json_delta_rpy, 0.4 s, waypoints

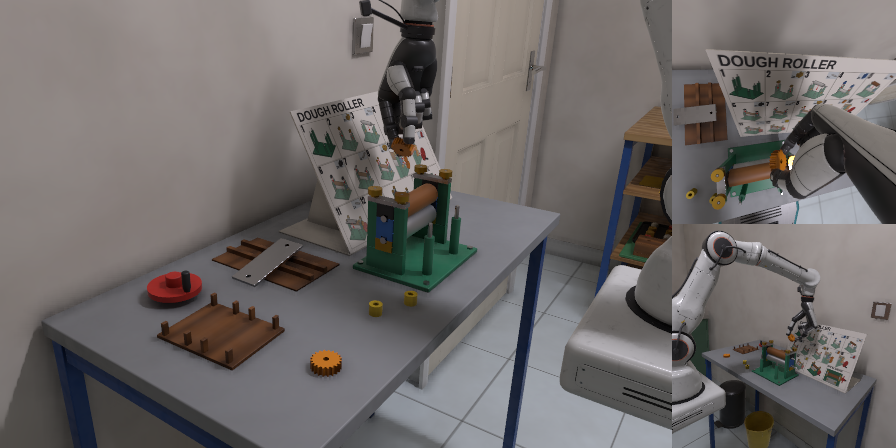R 590 -100 216, -42 44 -79, 63 -49 -61, 17, tips 21 41 176, 21 95 178, 9 64 89, -15 61 79, -31 59 72. Base. Camera 51 881 496, 54 -76 -38, -81 -58 1

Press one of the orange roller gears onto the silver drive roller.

{"arm": {"position": {"x": -17.7, "y": -77.4, "z": -31.2}, "rotation": {"roll": 16.7, "pitch": -0.2, "yaw": 1.6}, "grip": 0.01, "thumb": {"thumb_x": 3.0, "thumb_y": 30.8, "thumb_z": -9.9}, "index": {"index_x": 4.9, "index_y": -31.7, "index_z": -10.8}, "middle": {"middle_x": 0.0, "middle_y": -0.6, "middle_z": 0.6}, "ring": {"ring_x": -0.4, "ring_y": 0.5, "ring_z": -0.4}, "little": {"little_x": 0.9, "little_y": -0.6, "little_z": 0.4}}, "base": {"forward": 0.1, "left": 0.0, "turn_left": 0.0}}
